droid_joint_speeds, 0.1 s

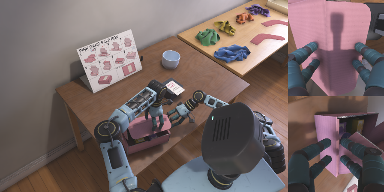R joints 49 46 -61 79 108 -64 -77, 516 -146 97, 0 71 -71, -1 71 71, 16, tips 18 -16 131, 19 16 131, -19 16 131, -19 -16 131. L joints 82 6 -84 70 85 -94 64, 490 -27 189, -7 0 -100, -100 0 7, 65, tips 18 41 131, 19 -40 131, -19 -40 131, -19 41 131. Torso joints 732. Base. Camera -85 322 1093, 61 -30 -73, -37 -93 7

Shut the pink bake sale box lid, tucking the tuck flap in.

[-0.07, -0.16, -0.02, -0.25, -0.02, 0.05, -0.18, 0.86, 0.000, 0.000, 0.000, 0.000, 0.000, 0.000, 0.000, 0.000, 0.000, 0.000, 0.000, 0.000, 0.00, 0.18, -0.25, 0.52, -0.43, 0.32, 0.39, 0.43, 0.000, 0.000, 0.000, 0.000, 0.000, 0.000, 0.000, 0.000, 0.000, 0.000, 0.000, 0.000, 0.024, 0.000, 0.000, 0.00]
